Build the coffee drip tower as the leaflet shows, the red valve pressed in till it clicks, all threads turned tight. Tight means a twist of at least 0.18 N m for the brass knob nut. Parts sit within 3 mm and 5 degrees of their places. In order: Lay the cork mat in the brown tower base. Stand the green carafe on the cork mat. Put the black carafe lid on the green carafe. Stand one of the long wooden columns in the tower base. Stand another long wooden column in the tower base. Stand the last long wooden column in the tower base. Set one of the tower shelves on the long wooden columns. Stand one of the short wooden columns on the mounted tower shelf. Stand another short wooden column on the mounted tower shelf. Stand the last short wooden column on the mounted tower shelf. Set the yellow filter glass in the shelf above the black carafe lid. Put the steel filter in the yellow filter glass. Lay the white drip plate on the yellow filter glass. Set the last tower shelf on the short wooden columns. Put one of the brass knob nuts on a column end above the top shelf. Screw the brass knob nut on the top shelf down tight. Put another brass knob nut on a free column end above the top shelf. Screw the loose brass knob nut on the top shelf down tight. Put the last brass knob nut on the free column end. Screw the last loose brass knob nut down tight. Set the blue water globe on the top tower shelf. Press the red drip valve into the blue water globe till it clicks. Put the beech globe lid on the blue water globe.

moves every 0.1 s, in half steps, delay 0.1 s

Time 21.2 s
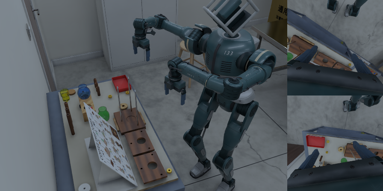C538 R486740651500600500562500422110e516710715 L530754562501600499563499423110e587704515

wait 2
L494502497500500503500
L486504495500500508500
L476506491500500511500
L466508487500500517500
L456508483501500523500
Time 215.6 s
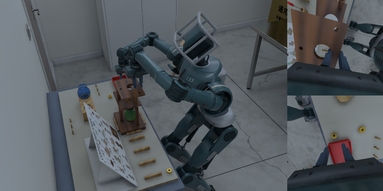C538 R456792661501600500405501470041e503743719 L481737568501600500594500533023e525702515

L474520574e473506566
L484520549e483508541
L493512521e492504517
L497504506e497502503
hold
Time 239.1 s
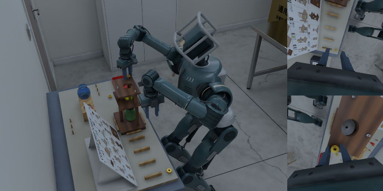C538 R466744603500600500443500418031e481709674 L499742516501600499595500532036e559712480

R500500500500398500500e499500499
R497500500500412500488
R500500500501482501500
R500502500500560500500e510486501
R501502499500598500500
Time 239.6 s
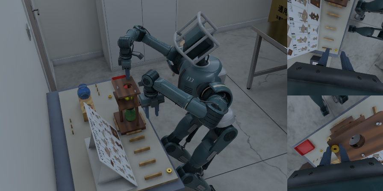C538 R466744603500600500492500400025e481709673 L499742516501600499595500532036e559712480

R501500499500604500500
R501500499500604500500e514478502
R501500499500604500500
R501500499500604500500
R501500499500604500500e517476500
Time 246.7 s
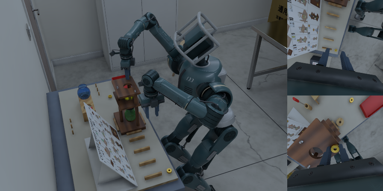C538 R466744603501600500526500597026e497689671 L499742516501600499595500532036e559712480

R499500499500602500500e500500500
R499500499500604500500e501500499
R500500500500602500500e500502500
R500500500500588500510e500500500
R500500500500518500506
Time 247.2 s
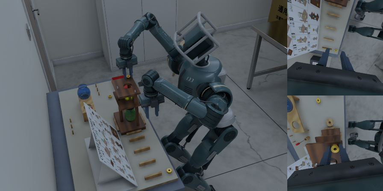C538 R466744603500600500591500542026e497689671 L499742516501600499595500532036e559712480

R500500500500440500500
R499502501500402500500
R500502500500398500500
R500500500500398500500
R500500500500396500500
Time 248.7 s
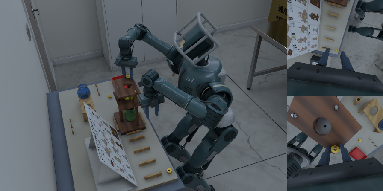C538 R466744603501600500405501530032e483707674 L499742516501600499595500532036e559712480

R500500500500396500500
R500500500500398500500e497502500
R500500500500398500500
R501500499500398500500e503496500
R499502499500398500500e504496501
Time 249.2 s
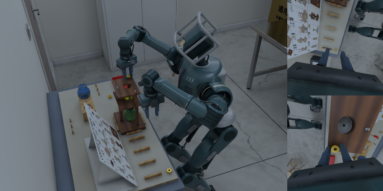C538 R466744603500600500421500438032e481710673 L499742516501600499595500532036e559711480

R500498500500396500500e500500500
R500500500500396500500e500498500
R500500500500410500488
R500500500500482500500
R500500500500562500500e510486501
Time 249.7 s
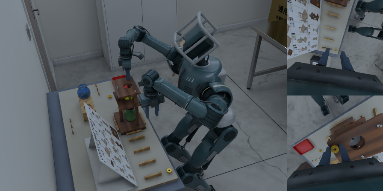C538 R466744603500600500505500400026e481710674 L499742516501600499595500532036e559712480

R499500499500598500500
R499500499500604500500
R499500499500602500493e514476502
R500500500500602500504
R500500500500604500500
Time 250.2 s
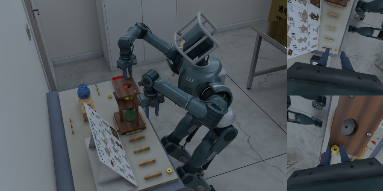C538 R466744603501600500424501435026e484705674 L499742516501600499595500532036e559712480

R500500500500602500500e518476498
R500500500500604500500
R500500500500604500500
R500500500500604500500
R500500500500602500500e521474495
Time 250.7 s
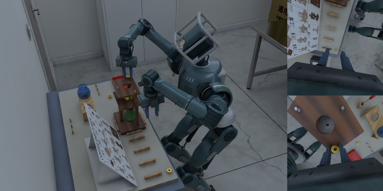C538 R466744603501600500404501527026e488699674 L499742516501600499595500532036e559712480

R500500500500602500500
R500500500500602500500
R500500500500602500500e522474491
R500500500500604500500
R501500499500602500500
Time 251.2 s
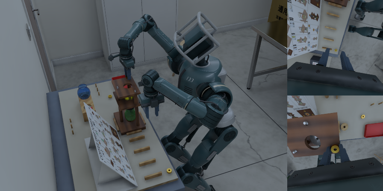C538 R466744603500600500459501591026e494693673 L499742516501600499595500532036e559712480

R501500499500602500500e511488494
R501500499500602500500e503498497
R501500499500604500500e503496497
R501500499500604500500e499500499
R501500499500602500500e494504500
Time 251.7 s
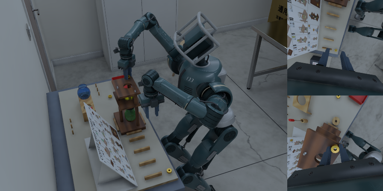C538 R466745603500600500560500580026e497689672 L499742516501600499595500532036e559712480

R501500499499604499500
R501500499499596499500
R500500497500560500500
R500500497500522500500
hold
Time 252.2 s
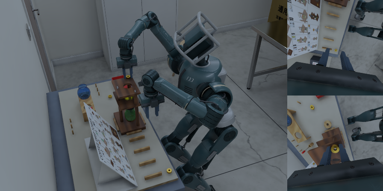C538 R466745603500600500599500517026e499687670 L499742516501600499595500532036e559712480

hold
R500500497500454500510
R500500497500410500506
R500500500500396500500
R499500501500396500500
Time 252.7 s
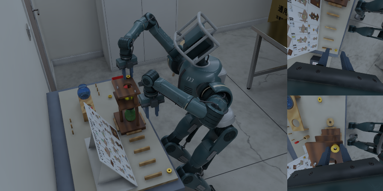C538 R466745603500600500584500555032e497690671 L499742516501600499595500532036e559712480

R500502500500396500500
R500500500500396500500
R500500500500398500500
R500500500500398500500
R500500500500398500500e484520502
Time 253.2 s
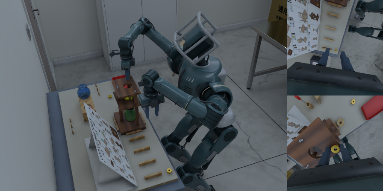C538 R466745603500600500501500600032e490698674 L499742516501600499595500532036e559712480

R500500500500396500500
R500500500500398500500
R499500501500396500500
R500500500500396500500e487518499
R500500500500398500500
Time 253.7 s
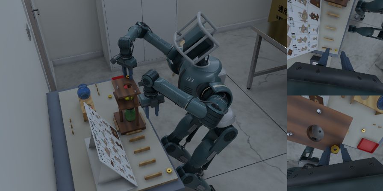C538 R466745603500600500423500564032e485704674 L499742516501600499595500532036e559712480

R500500500501396501500
R500502500500398500500
R500502500500396500500e489516497
R500500500500398500500
R500500500500398500500e500500497
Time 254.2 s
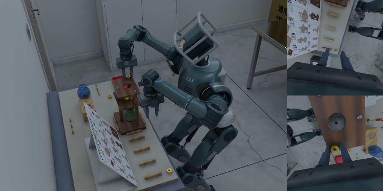C538 R466745603500600500407500463032e481709674 L499742516501600499595500532036e559712480

R500500500500398500500
R500498500501398501500e503494500
R500500500501398501500
R501500499500396500500e497504500
R500502500501410499484e504494501
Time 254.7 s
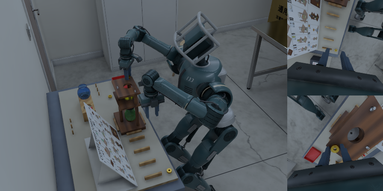C538 R466744603500600500468500405032e481710674 L499742516501600499595500532036e559712480

R500500500500484500500
R500498500500560500500
R500500500500594500500e514478502
R501500499500602500500
R501500499500604500500
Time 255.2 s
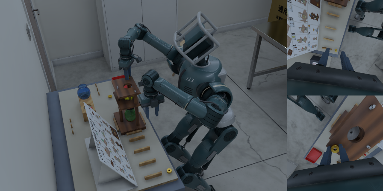C538 R466745603500600500465500406024e483707674 L499742516501600499595500532036e559712480

R501500499500602500500e516478501
R501500499500600500500
R501500499500602500500
R500500497499602501500e520476499
R500500497499602501500
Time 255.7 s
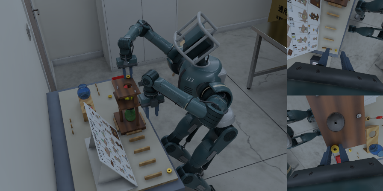C538 R466745603501600500401501485024e487701674 L499742516501600499595500532036e559712480

R500500497499602501500
R499500499499602501500e520474497
R499500499500600500500
R499500499500602500500
R499500499499602501500e527474492
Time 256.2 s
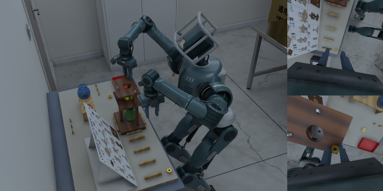C538 R466745603501600500424500565024e492694673 L499742516501600499595500532036e559711480

R499500499499602501500
R499500499500602500500e515484493
R499500499500602500500e510490496
R499500499500602500500e501498499
R499500499500594500500e497502500
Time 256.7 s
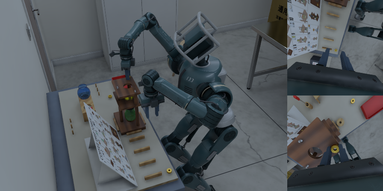C538 R466745603501600500521500598024e497689671 L499742516501600499595500532036e559712480

R499500499500558500500
R499498499500520500500
hold
hold
R500498500500534500500e499502501
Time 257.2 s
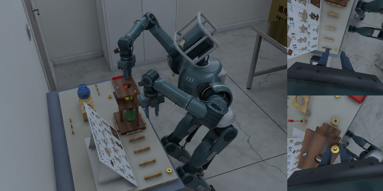C538 R466745603501600500554500584024e497689671 L499742516501600499595500532036e559712480

R500498500500562500500e496504502
R500498500500546500500
R500498500500518500500
hold
hold
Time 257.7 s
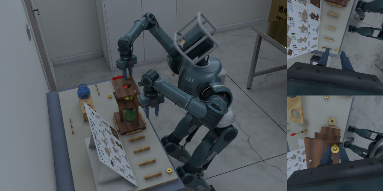C538 R466745603501600500577500564024e497689672 L499742516501600499595500532036e559712480

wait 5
R500496500500536500500e503498497
R500496500500564500500e501500499
R500496500500548500500
hold
hold
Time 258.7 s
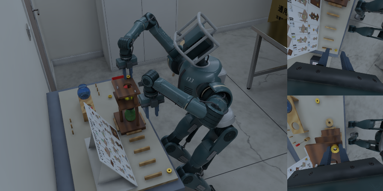C538 R466745603501600500591499541024e497690671 L499742516501600499595500532036e559712480

hold
hold
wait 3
R500494500500528500500
R500494500500552500500
R500494500500540500500
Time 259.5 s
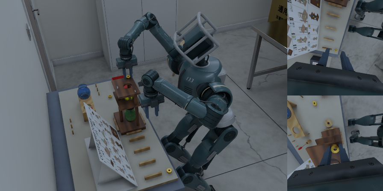C538 R466745603501600500597499525024e498689671 L499742516501600499595500532036e559712480

R500496500500516500500
hold
hold
R500496500500504500514
hold
hold
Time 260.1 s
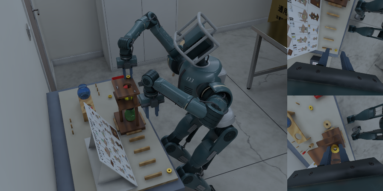C538 R466745603501600500599499514024e499688671 L499742516501600499595500532036e559712480

hold
R500494500
R500478500
R495470509500500500503
R487474526
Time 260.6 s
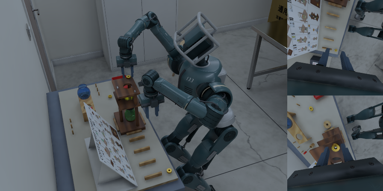C538 R466742603501600500599499513038e500687670 L499742516501600499595500532036e559712480

R474486542
R467498552e487522537
R463516556500496500500e479534546
R463538556501490501500e481536546
R465560555501484501500e483538544
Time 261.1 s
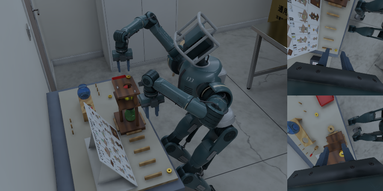C538 R459740614501600500599499514041e498691678 L499742516501600499595500532036e559712480

R466574550500478500500
R466582548500474500500e474558545
R467584546500474500500e474560542
R467586543500472500500e481554534
R466586542500470500500e480560530
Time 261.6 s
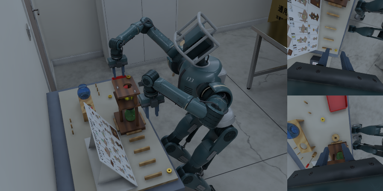C538 R450758627501600500595500532041e492705690 L499742516501600499595500532036e559712480

R463586542500470500500e479562527
R460584539501472501500
R459584538501472501500
R456582538500472500500
R454582537499474501500e485552507
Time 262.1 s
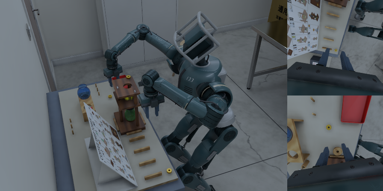C538 R439784639501600500581499559041e487720696 L499742516501600499595500532036e559711480

R457580534499476501500e486548503
R464566526500482500500e487536496
R478548515501490501500
R489528506
R497512503500498500500
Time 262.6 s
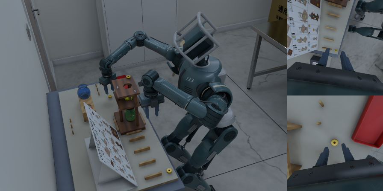C538 R429803647501600500568499573041e483731696 L499742516501600499595500532036e559712480

hold
hold
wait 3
R500502500
hold
hold
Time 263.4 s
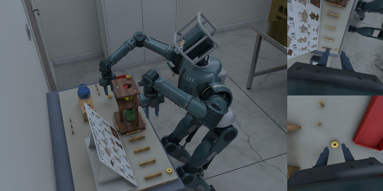C538 R429805647501600500568499574041e483731696 L499742516501600499595500532036e559712480

hold
R499516499
R499532499500500503500
R499534499
R500526500500500500500
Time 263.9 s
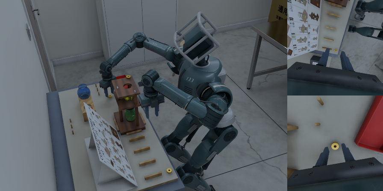C538 R429809647500600500568500574041e482733696 L499742516501600499595500532036e559712480

R500518500
R500512500
hold
hold
R500500500500500500480
hold
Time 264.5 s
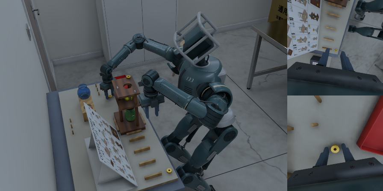C538 R429813647500600500568500574041e481734695 L499742516501600499595500532036e559712480

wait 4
R500498500500500500495
hold
hold
R500500500
hold
hold
hold
R500486500
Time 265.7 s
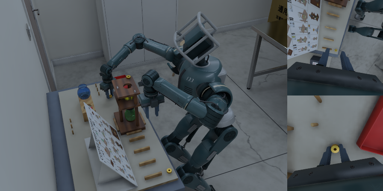C538 R429813647500600500568500574026e481734695 L499742516501600499595500532036e559712480

R500472500
R500468500
R500472500
R500482500
hold
